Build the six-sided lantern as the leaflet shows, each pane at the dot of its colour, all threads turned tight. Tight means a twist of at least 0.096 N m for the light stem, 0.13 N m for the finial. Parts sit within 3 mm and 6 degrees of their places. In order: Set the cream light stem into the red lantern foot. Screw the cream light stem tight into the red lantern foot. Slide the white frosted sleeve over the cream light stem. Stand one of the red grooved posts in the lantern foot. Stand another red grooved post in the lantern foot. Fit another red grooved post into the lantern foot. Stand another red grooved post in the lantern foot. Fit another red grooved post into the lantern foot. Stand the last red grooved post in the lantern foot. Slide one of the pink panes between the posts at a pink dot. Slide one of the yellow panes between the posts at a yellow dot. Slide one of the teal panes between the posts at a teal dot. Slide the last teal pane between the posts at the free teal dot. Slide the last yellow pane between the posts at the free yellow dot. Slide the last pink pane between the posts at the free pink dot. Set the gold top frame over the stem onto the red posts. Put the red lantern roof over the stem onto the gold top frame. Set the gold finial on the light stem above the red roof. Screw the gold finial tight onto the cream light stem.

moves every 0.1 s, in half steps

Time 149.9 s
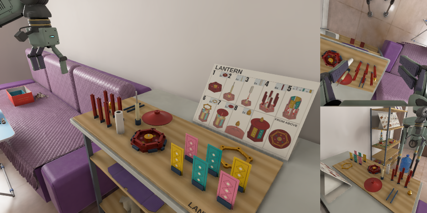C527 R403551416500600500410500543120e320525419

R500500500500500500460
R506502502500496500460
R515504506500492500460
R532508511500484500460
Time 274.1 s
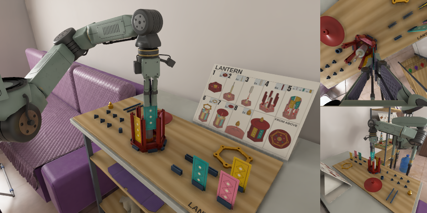C527 R492571394501600499525498403002e415532439

R500562500
R500544500
R500526500
R500512500
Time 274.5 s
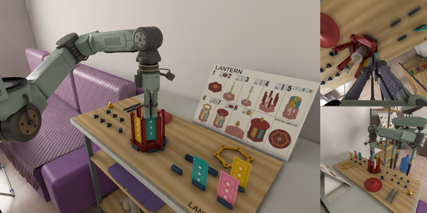C527 R492583394501600498524498403002e415536441

hold
hold
hold
R500498500500500500510
R500496500500500500507
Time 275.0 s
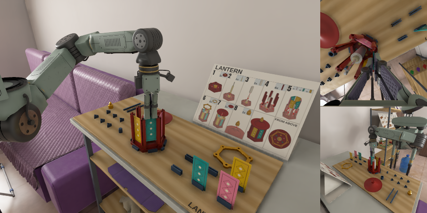C527 R492584394501600498525498403003e414536441

hold
R500494500
R501482498
R502470494500502500509
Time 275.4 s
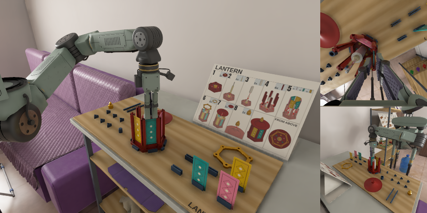C527 R492582394501600498525498403013e414535441

R512470485500510500500
R520480473502518501500
R532496458502526501500
R540506448500532500500e566510483
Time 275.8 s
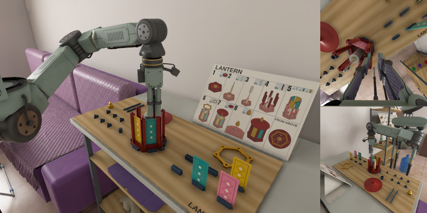C527 R495577391501600499516499401022e421533438

R546512442500536500500e573516482
R547514440501540498500
R548514437501540498500
R548512437501540498500
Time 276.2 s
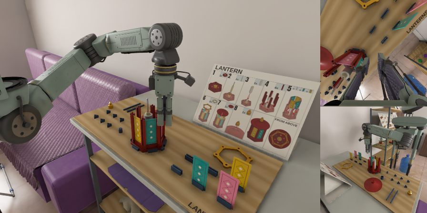C527 R506580377500600499486499401022e436536434

R548512437500540500500
R545512440500540500500
R546512438500540500500
R548512439501540498500
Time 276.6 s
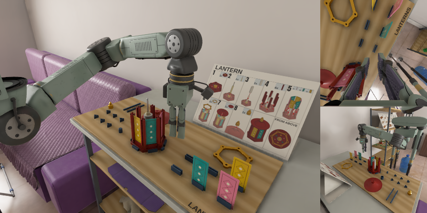C527 R516582365499600499459499409022e451538425

R550514439501540498500
R544512442501538498500
R541512447500534500500
R533510457500526500500
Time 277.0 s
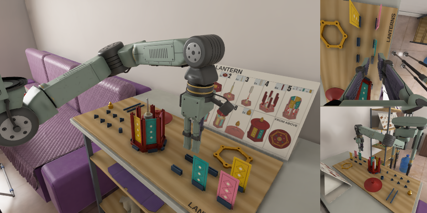C527 R525585353499600500436500423022e462540415

R523514472499518497500
R512516485499510497500
R504512495
hold
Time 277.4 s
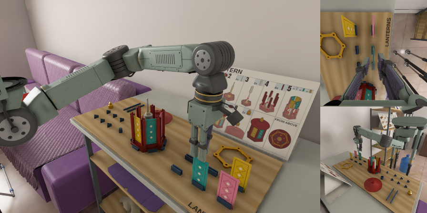C527 R528588349500600500429500429022e466542412

R500500500
hold
hold
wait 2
R500512500
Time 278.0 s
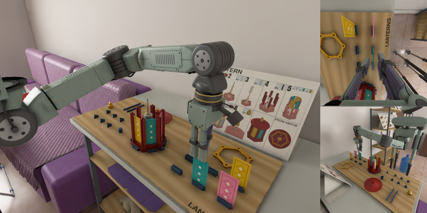C527 R528588349500600500429500429022e466542412

R500524500
R500528500
R500522500500500500478
R500514500
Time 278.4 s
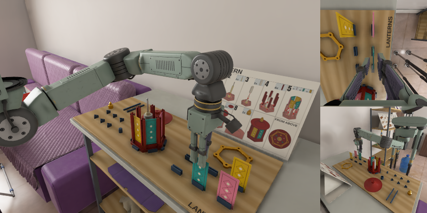C527 R528593349500600500429500429017e466544413

R500508500
hold
hold
hold
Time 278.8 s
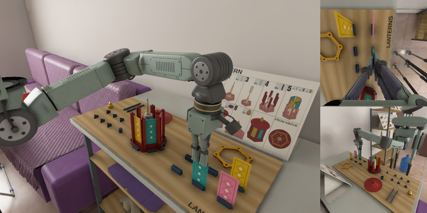C527 R529594349500600500429500429002e466545413

R500484500
R501466503
R498444516500494500500
R497436537500488500500
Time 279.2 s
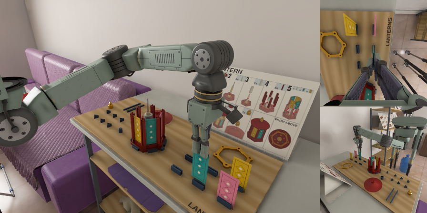C527 R528587350500600500430500428002e465542413

R497432563500478500500
R495432583500470500500
R493436591500468500500
R491438595500468500500
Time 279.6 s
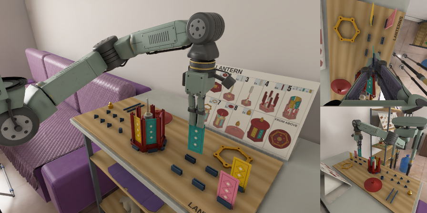C527 R527574365501600499445500417002e457536418

R491436597499466502500
R487438595499464502500
R476442596500464500500
R462450593500464500500
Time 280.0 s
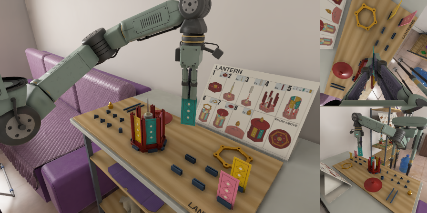C527 R523560387501600498470499404002e447530424

R448462590502462501500e436488536
R435470585501462503500e427490537
R423482578499464502500
R413488575499464502500
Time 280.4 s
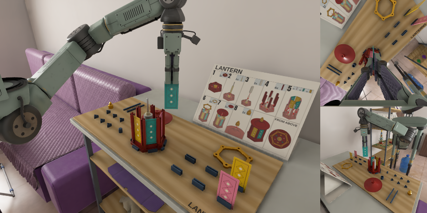C527 R508554404501600498497498400002e431527431

R408496567499466502500
R410500561499468502500
R419502554499472502500
R433502544499478502500
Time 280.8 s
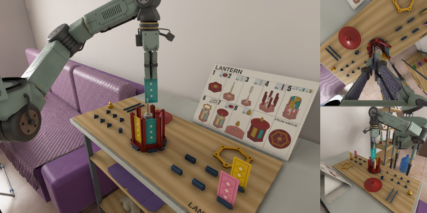C527 R492554415501600498517498401002e411527438

R458508529499486502500
R477514515499492502500
R494512506
hold
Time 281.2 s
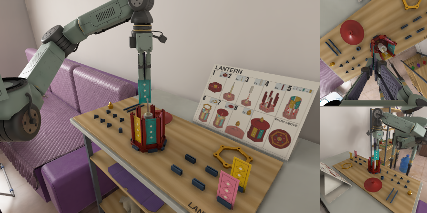C527 R486556419500600498524498403002e404529439

hold
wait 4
R500510500
R500520500499498497500
R500526500
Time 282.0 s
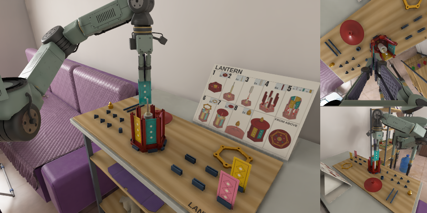C527 R486558419501600498524498403002e404530440

R500530500
R500540500
R500552500
R499566502
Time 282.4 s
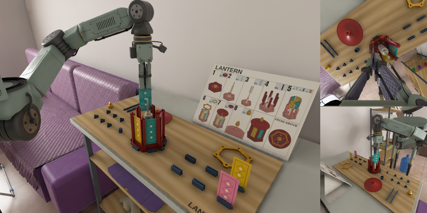C527 R486566419501600498524497403002e402533442

R500572500
R500568500
R500560500
R500544500
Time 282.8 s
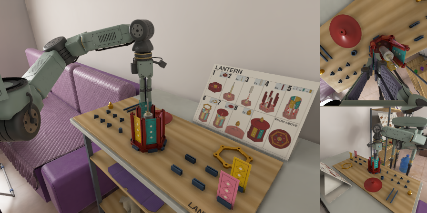C527 R486580419501600498524497403002e401540444

R500528500
R500512500
hold
hold
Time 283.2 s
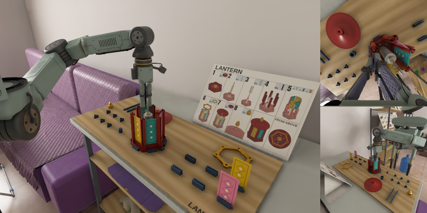C527 R486584419502600498524497403002e400541445

hold
hold
R500498500500500500510
R500498500500500500507
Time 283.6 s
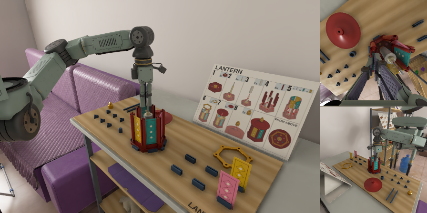C527 R486584419502600497524497403002e400541445

R500498500
R500494500
R500482500e504498499
R507470498500502500509
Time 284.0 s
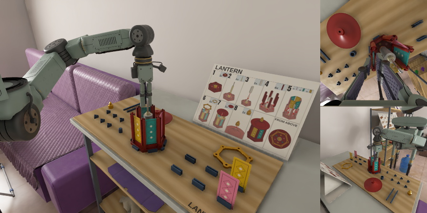C527 R486582419501600498524497403013e400541445

R527468497500506500500
R549474494502512501500
R575486487502522501500
R595496477502528501500
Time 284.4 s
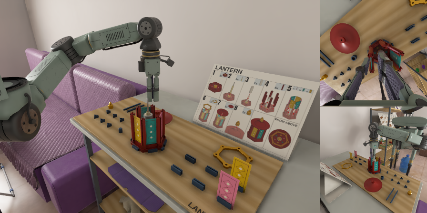C527 R493577418501600498518498402022e411538443

R600500458500530500500
R594502440501530498500
R589500426501532496500
R582500421503530499500
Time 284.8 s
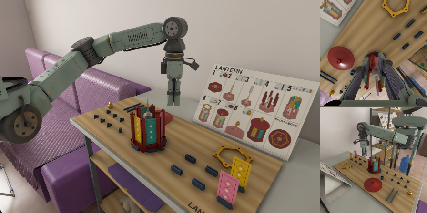C527 R513576409500600498497498400022e432538437

R581500417503530499500
R579502416501530498500
R577500415501532498500
R577500417501530498500
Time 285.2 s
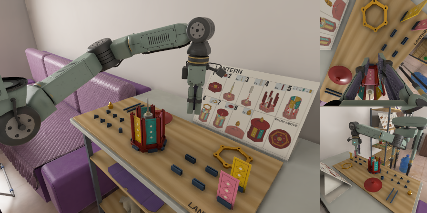C527 R532576390500600499472499404022e451538425

R579500418501530498500
R579502416501530498500
R575506410501532498500
R567512407501532498500
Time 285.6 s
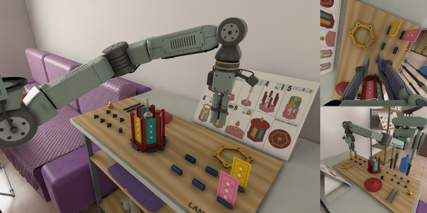C527 R548577373499600499452499412022e468539407

R549522405501532498500
R533534402501532498500
R518540409501528498500
R510536425501522498500
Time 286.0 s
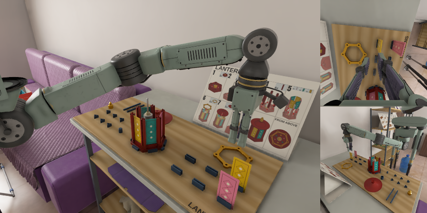C527 R556582354499600500435499424022e477543392

R505532451501514498500
R501526475501508498500
R501516492
hold
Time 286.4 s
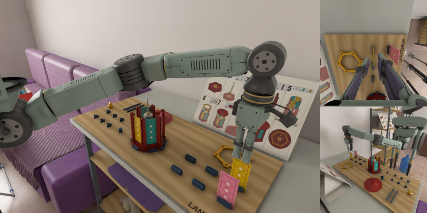C527 R557588347500600501429501429022e479545390

hold
hold
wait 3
R499512502
R499524502
